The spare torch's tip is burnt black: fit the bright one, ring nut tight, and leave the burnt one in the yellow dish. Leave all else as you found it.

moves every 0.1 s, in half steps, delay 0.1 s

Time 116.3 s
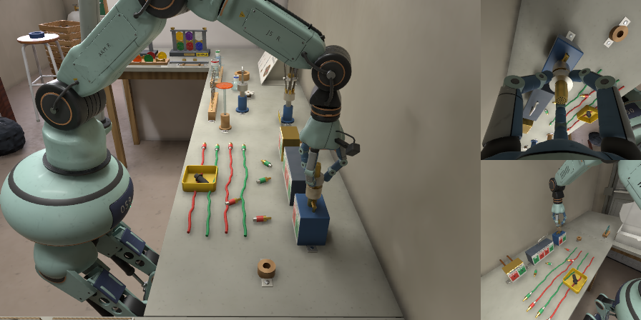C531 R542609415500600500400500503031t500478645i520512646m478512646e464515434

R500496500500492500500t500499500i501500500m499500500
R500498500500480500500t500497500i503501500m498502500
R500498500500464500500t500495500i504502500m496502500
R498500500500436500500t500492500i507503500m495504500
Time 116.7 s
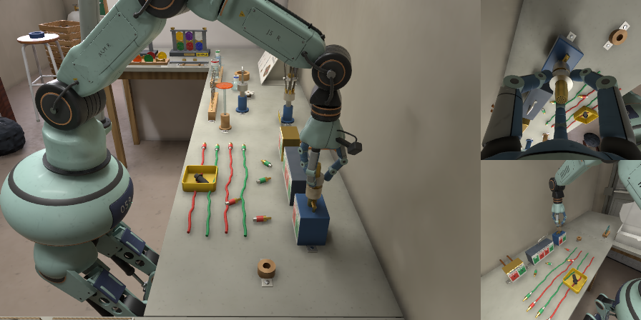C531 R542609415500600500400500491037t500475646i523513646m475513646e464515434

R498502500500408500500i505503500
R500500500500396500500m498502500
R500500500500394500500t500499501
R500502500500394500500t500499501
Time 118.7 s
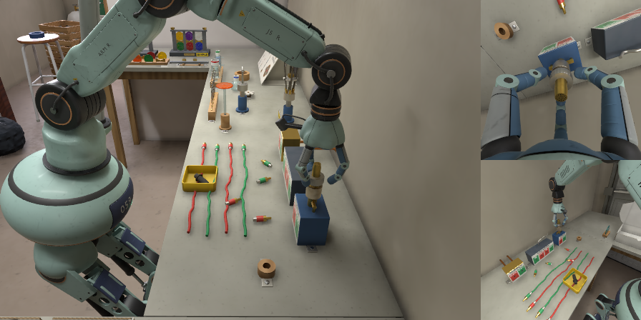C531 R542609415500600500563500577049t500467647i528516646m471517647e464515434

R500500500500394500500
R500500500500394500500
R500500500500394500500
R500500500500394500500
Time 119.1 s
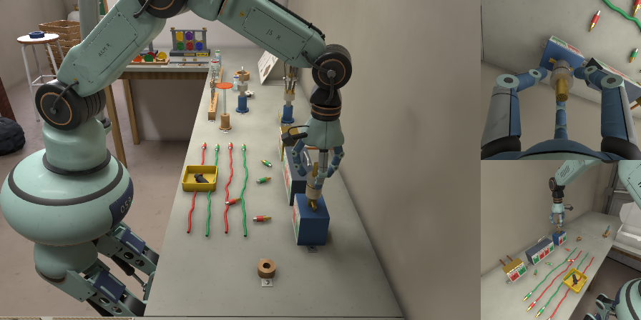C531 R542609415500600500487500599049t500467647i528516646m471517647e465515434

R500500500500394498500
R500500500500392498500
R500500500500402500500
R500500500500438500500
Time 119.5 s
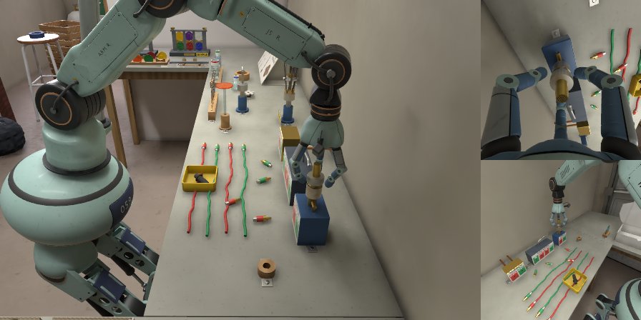C531 R542609415500600500420500560049t500467647i528516646m471517647e464515434

hold
hold
hold
hold
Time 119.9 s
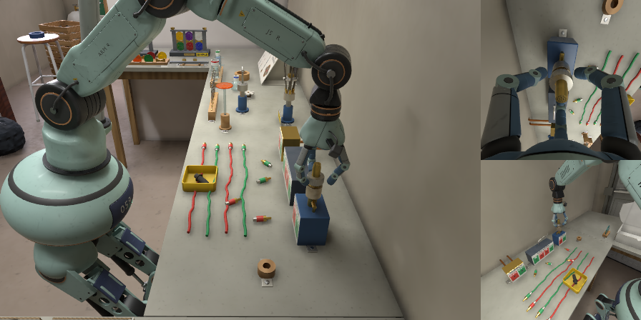C531 R542609415500600500410500544049t500467647i528516646m471517647e464515434

hold
R500504500
hold
hold
hold
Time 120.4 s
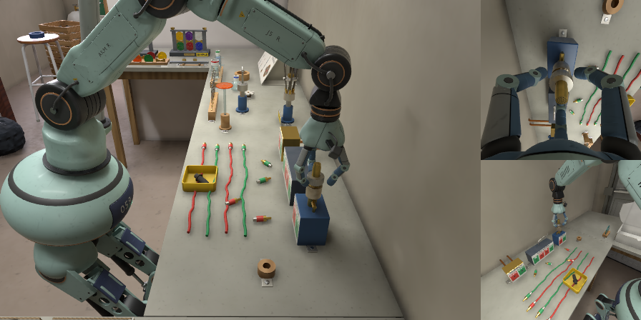C531 R542609415500600500410500544049t500467647i528516646m471517647e465515434

Rt500505500i497498500m504498500
hold
Rt500506500i497498500m504498500
Rt500505500i497498500m504497500
Rt500504500i497498501m504497500
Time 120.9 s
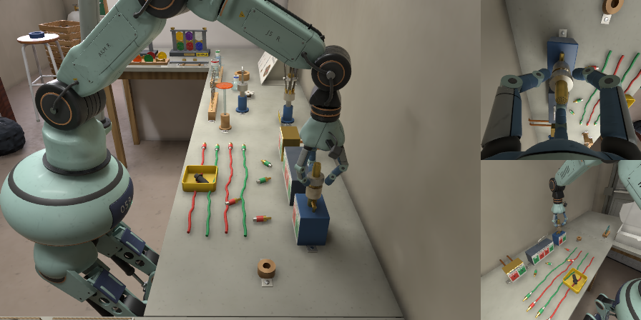C531 R542609415500600500410500545039t500474647i525514646m476514647e464515434

Ri497498501
Rt500504498i496498498m505497498
Rt500510496i490494495m512493495
R500500500500524500500
R500500500500568500500t500509496i490494495m512493494
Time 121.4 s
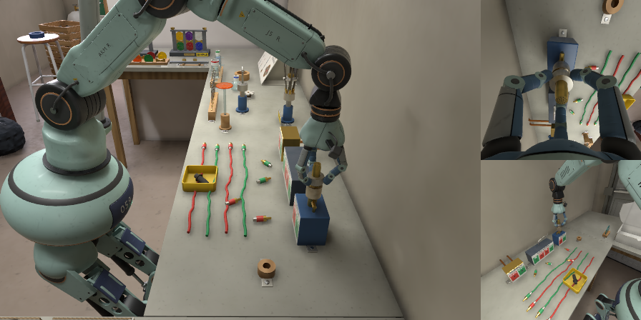C531 R542609415500600500411500547033t500477646i522512646m478513646e465515434

R500498500500600500500t500510496i487494495m513491494
R500498500500610500500i486494494m513491493
R500498500500608500500t500513495i483493493m515489492
R500498500500610500500t500514494i481492491m517488491
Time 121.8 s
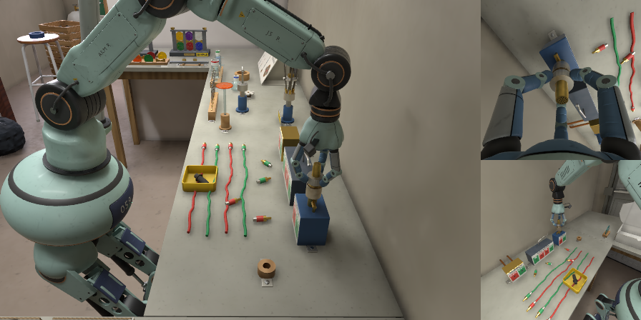C531 R542609415500600500466500594032t500477646i522511646m479513646e464515434

R500498500500610502500t500515493m518487490
R502498500500612502500t500514494m517487491
R502498500500610500500m516488491
R502498500500610498500
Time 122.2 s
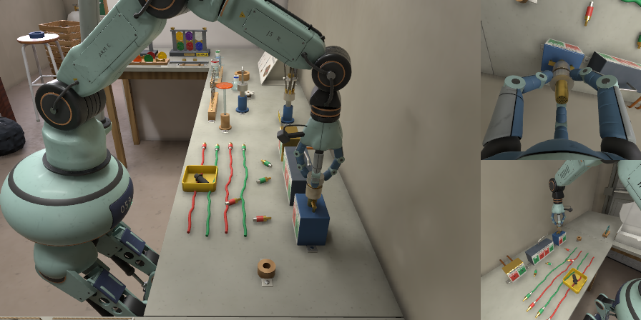C531 R542609415500600500547500588031t500477646i522511646m480513646e465515434

R502498500500610500500t500514494i482493492m515488492
R502498500500610500500
R502498500500610500500t500513494i482494492m514488492
R502498500500610500500
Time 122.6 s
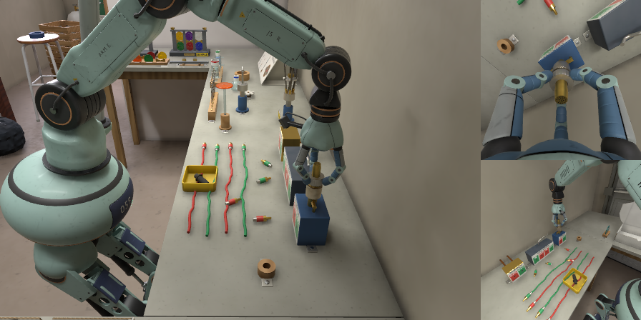C531 R542609415500600500597500524031t500477646i522511646m480513646e465515434

R504498498500608500500i483495493m513489493
R502498498500610498500m514489492
R502498498500610498500t500515493i482494492m515489491
R502498498500610500500t500516493i482493492m516489491
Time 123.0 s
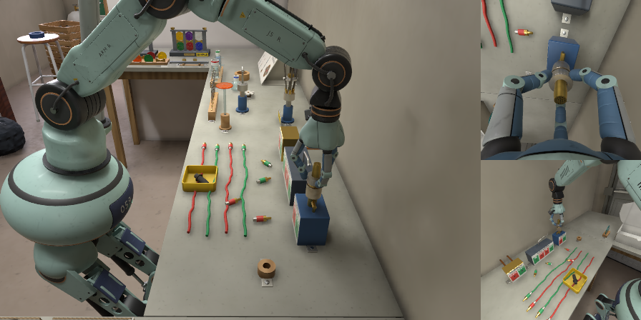C531 R542610415500600500583500445031t500476646i522511646m479512646e465515434

R502498498500610500500m517488491
R502498498500610500500i481493491
R502496498500610500500
R502496498498610500500
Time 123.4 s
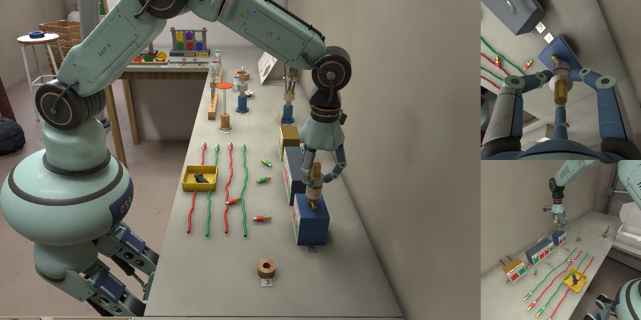C531 R542610415499600501514501401031t500477646i521512645m479511646e465515434

R502498498498610500500i483493492
R500498498500612498500
R500496496500610498500t500515494i485493493m517489491
R500496498500608500500
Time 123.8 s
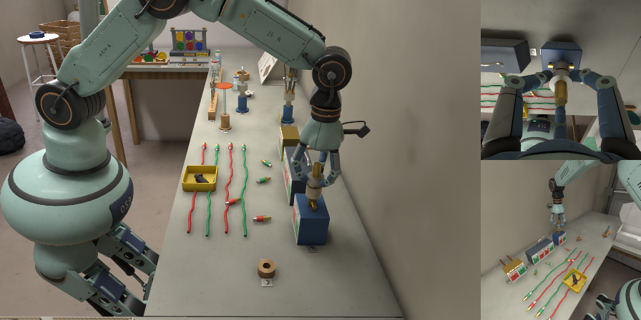C531 R542610415500600500436500424031t500477646i521512645m478511646e465515434

R500496498500610500500
R500496498500610500500t500513494i486493493m516490491
R500496498500586500500i487493494m515490492
R500496498500540500500t500512495
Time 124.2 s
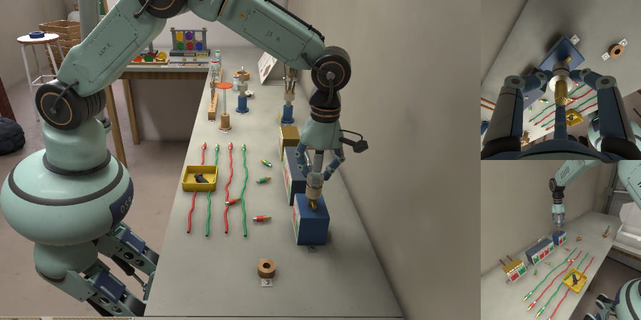C531 R542610415500600501400500494032t500477646i521512646m478512646e465515434

R500496500500510500500
hold
Rt500510496i489495496m513491494
R500498498498496500500t500505498i494497498m507495497
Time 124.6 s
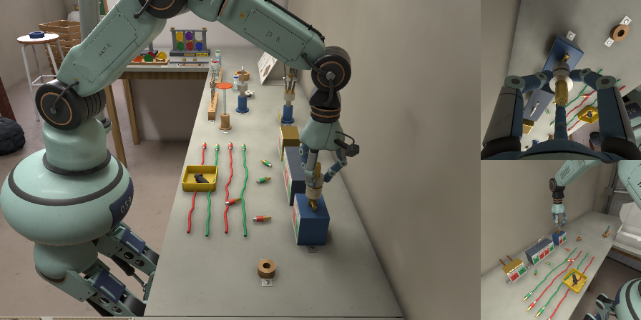C531 R542610415500600501400500504032t500477646i521512646m478512646e465515434

R500498498498494500500t500501500i499500500m500499500
R500500500500486500500t500498500i502501500m498501500
R500500500500474500500t500496500i504502500m497502500
R500500500500450500500t500492500i507503500m495504500
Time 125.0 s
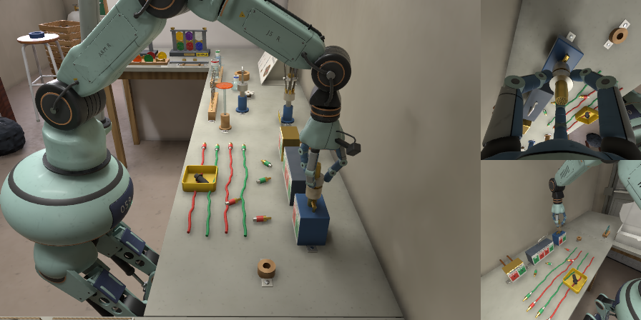C531 R542609415500600500400500496036t500475646i522514646m475513647e465515434

R500500500500422500500t500492500i505503500m495504500
R498500500500406500500t500495500m497502500
R498500500500402500500m499501500
R500500500500400500500i501500500
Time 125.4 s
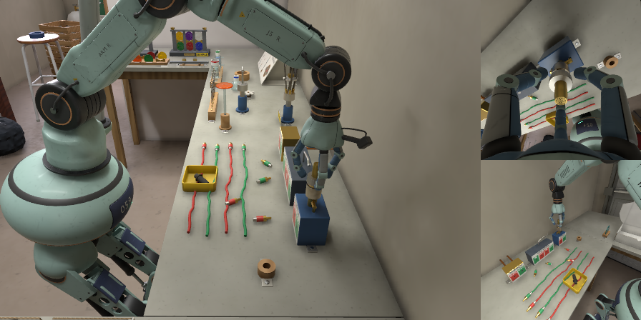C531 R542609415500600500420500440049t500467646i528516646m471516647e464515434

R500500500500400500500
R500500500500402500500
R500500500500402500500
R500500500500400500500
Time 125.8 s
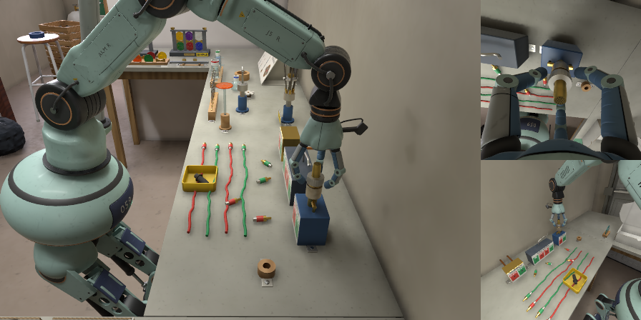C531 R542609415500600500483500401050t500467646i528516646m471517647e465515434

R500500500500398500500
R500500500500400500500
R500500500500400500500
R500500500500398500500
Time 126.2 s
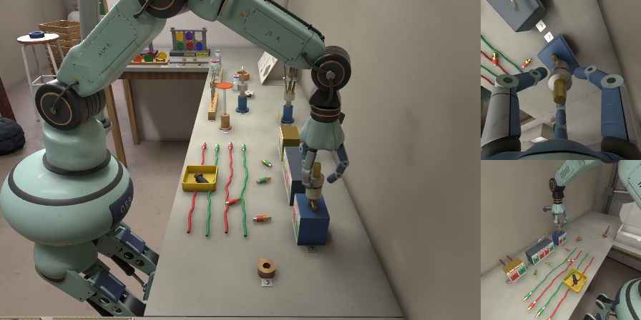C531 R542609415500600500556500417050t500467646i528516646m471517647e465515434

R500500500500400500500
R500500500500400500500
R500500500500400500500
R500500500500400500500
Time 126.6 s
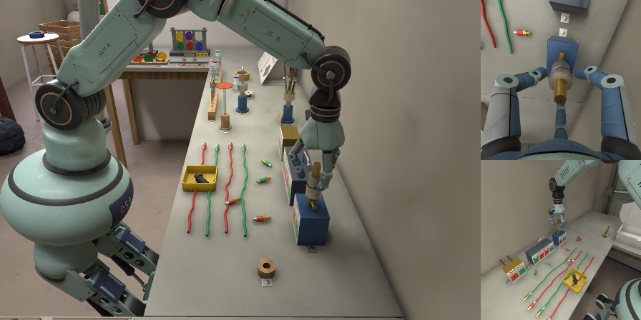C531 R542609415500600500598500480050t500467646i528516646m471517647e465515434

R500500500500400500500
R500500500498400500500
R500500500498402500500
R500500500500400500500
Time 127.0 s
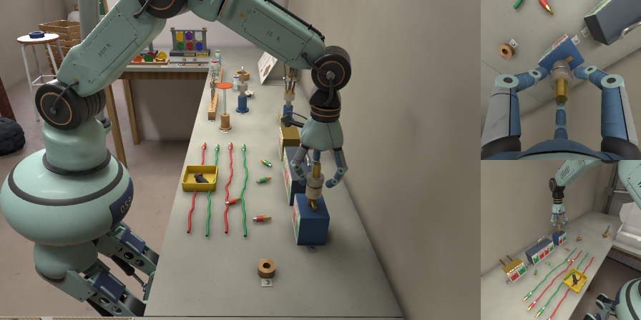C531 R542609415500600500585500553050t500467646i528516646m471517647e465515434

R500500500500400500500
R500500500500422500500
R500500500500464500500
hold
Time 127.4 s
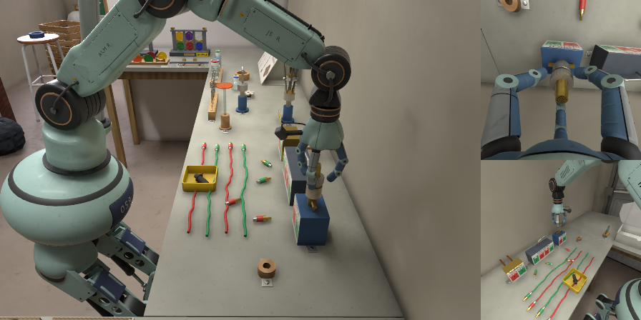C531 R542609415500600500537500593050t500467646i528516646m471517647e465515434

hold
Rt500505500i495498500m505497500
Rt500503499i497498499m504498499
Rt500513496i484491494m517490493
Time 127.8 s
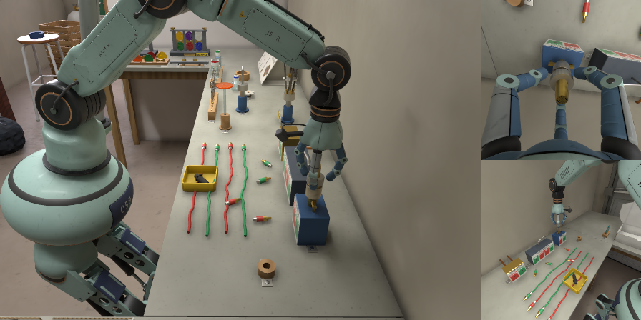C531 R542609415500600500536500593043t500470646i526515646m474515647e465515434

Rt500504500i497498500m504498500
Ri503502502m498501502
Rt500503499i492496497m508496497
Rt500517492i476486487m524487487
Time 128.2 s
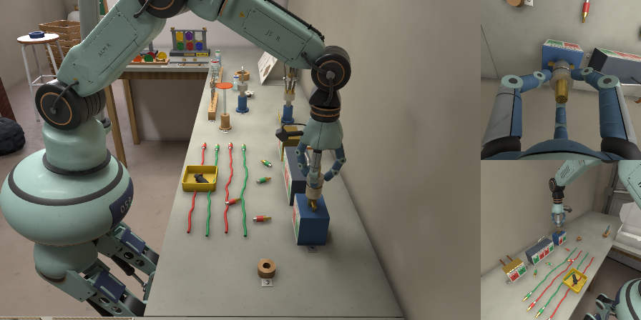C531 R542609415500600500536500593035t500475646i523513646m478513646e464515434

Rt500529484i463479474m536479474
R500500500500506500500i464480474m535479474
R500498500500542500500
R500498500500578500500
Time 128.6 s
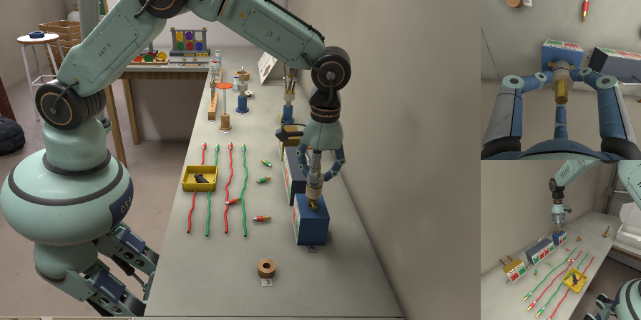C531 R542610415500600500549500587030t500477645i521512645m480511645e465515434

R500498500500594500500
R500498500500598500500
R502498500500598500500
R502498500500598500500
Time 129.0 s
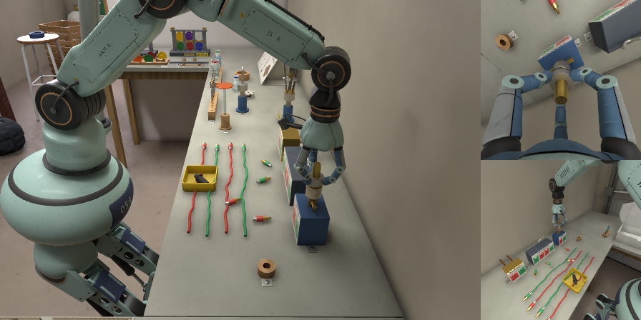C531 R542610415500600500595500532030t500477645i521511645m480511645e465515434

R502498500500598500500
R502498500500600500500
R502498500500598498500
R502498500500598498500
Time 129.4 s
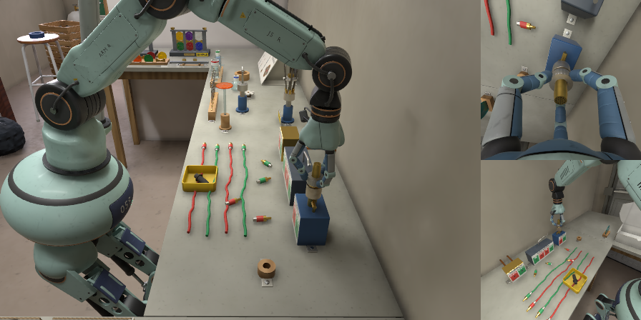C531 R542610415499600500591500459030t500477645i521511645m480510645e465515434

R502498500500598500500
R502498500500596500500
R504498500500584498500
R504498500500572498500i462484474m532478475
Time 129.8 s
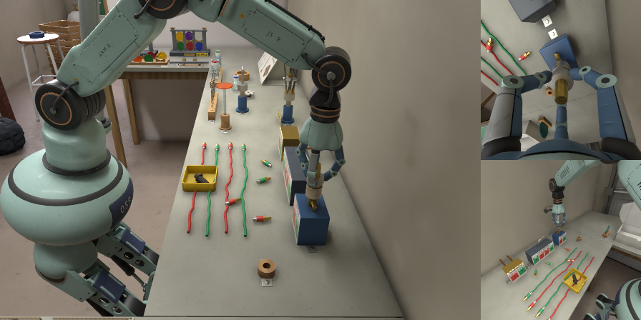C531 R542610415499600500544500410030t500477645i523508645m483513645e465515434

R506498500500568498500
R506498500500566500500
R504498498500566500500
R506498498500562498500
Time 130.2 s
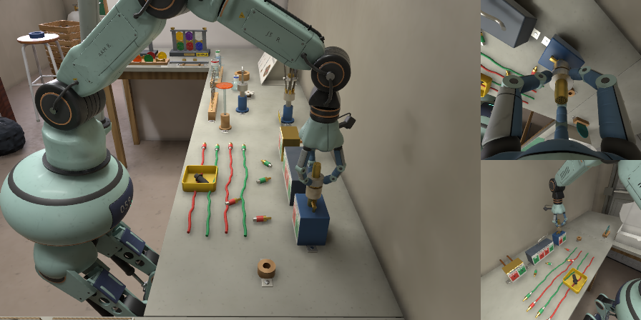C531 R542610415499600500497500400030t500477645i523508645m483513645e465515434

R506498498500540498500i460487474m530476475
hold
Rt500528484i460491475m530473474
hold
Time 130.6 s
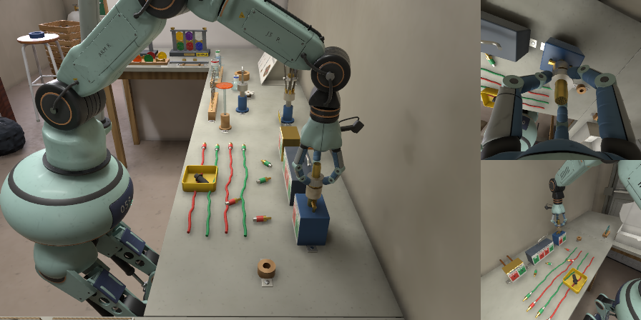C531 R542610415500600500480500402030t500477645i523506645m482514645e465515434

R504498498500504500500i459492474m529472474
R504498498500520500500
R504498498500532498500i458493474
R504496496500524498500
R504496496i457495474m529471473
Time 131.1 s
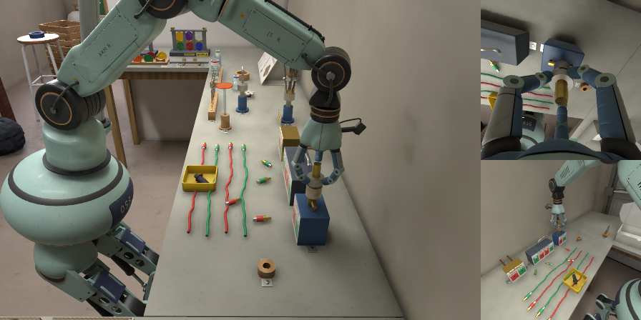C531 R542610416500600500467500406030t500478645i523505645m482514645e465515434

R502496496500504500500i458497475
hold
R500496498500504498500t501527485i458498475m529469473
R500496498500520498500
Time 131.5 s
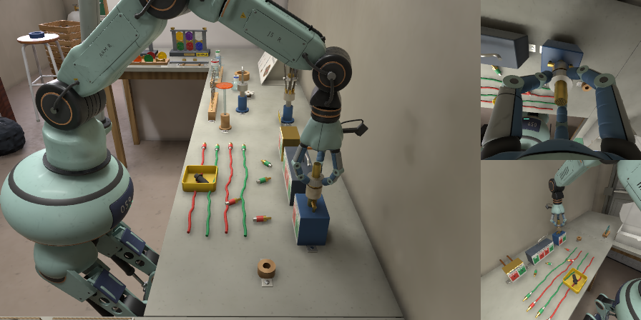C531 R542610415499600500465499407030t500477645i522506644m481514645e465515434

R500496498502532500500
R502498498502524500500t501528484i463490476m529468472
hold
hold
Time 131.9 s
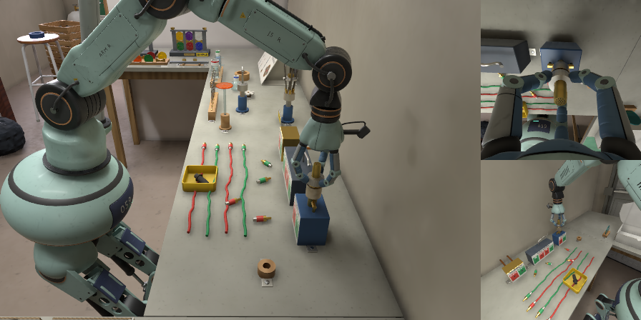C531 R542610415500600500452500413029t500477645i519512645m481514645e465515434

Rt501522489i470489482m526475479
Rt500508497i489497496m509491496
Rt500499500i500501500m499500500
R502498500t500497500i502503500m497501500
Rt500496500i503504500m496502500
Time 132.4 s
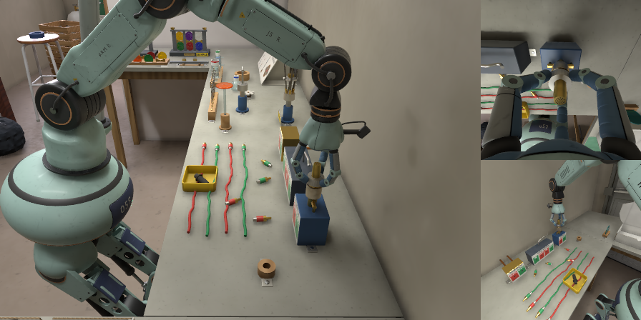C531 R542609415500600500451500413035t500474646i521512645m479516646e465515434

R500500500500502500500t500483500i516510500m484507500
Ri515508501m482507500
Rt500489501m487504500
Ri505502501m495501501
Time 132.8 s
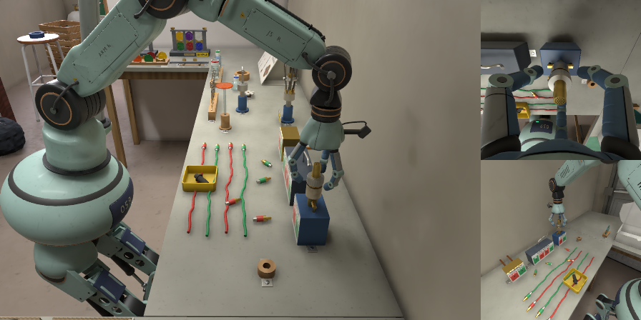C531 R542609415500600500450500413067t500458646i535521646m463522646e465515434

hold
Rm501500500
hold
R500496500
R500474500
R500452500
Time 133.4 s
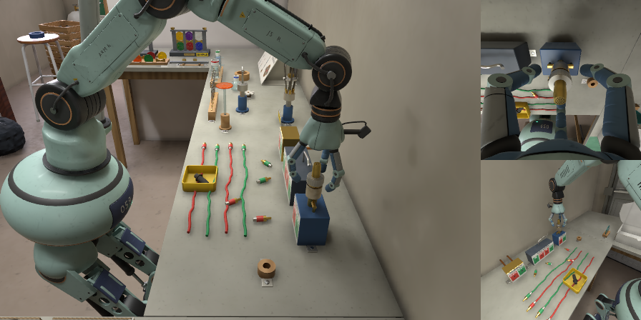C531 R542608415500600500450500413069t500457647i537521647m463522646e464514434

R500436500
R496428500
R476426506
R451432513
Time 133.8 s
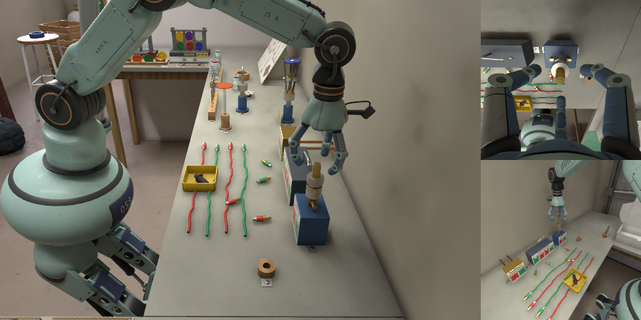C531 R541594415500600500450500413069t500457647i537521647m463522646e459509435

R427446519
R415464522
R427478517
R449486511
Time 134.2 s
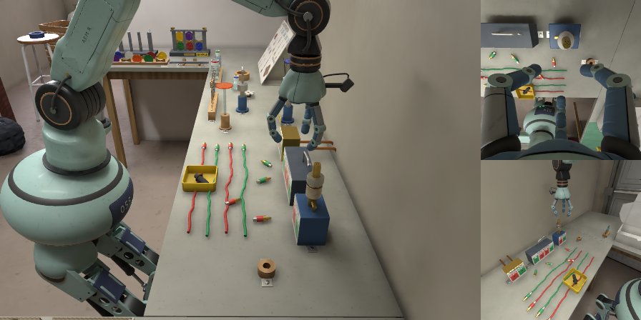C531 R525584419501600500450500413069t500457647i537521647m463522646e443497439

R474494506
hold
hold
hold
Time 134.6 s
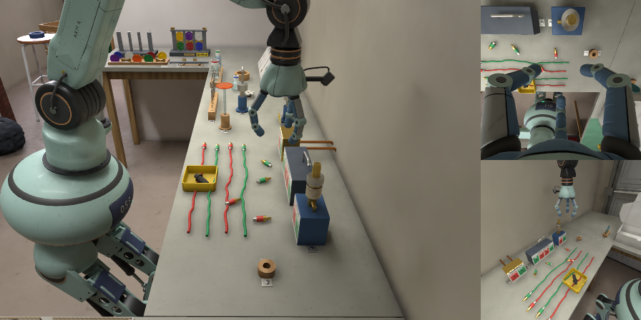C531 R520583420500600500450500413069t500457647i537521647m463522646e440495440

hold
hold
hold
hold
